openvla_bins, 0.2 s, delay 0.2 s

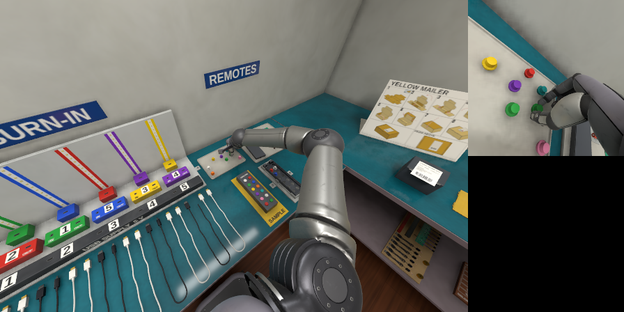R -17 -15 795, 0 68 73, -32 -69 65, 5, tips 13 26 105, 13 51 106, 5 37 62, -8 34 55. Base. Head -36 47. Camera 591, 0 -68 -73

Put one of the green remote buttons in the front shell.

130 124 123 128 128 128 0 129 130 128 129 126 128 128 128 127 128 128 126 128 128 128 128 128
